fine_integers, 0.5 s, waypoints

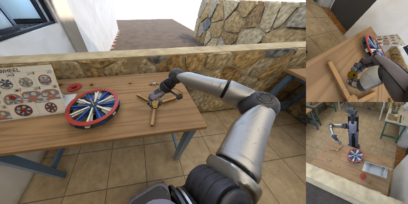R 465 -213 110, 0 0 -100, 28 96 0, 17, tips 13 23 104, 20 52 105, 5 53 105, -8 36 47. Base. Head -26 46. Camera 125 -37 539, 63 -30 -72, -43 -90 0
46506,-21289,11033,4440,31071,71,1730,1310,2278,10429,2003,5224,10542,472,5313,10537,-828,3561,4693,0,0,0,-4478,7980

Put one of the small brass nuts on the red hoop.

46451,-21330,11060,4445,31057,92,278,1443,3984,9895,1911,4436,10230,447,4369,10143,-826,3564,4685,1073,6144,2023,-4467,7981
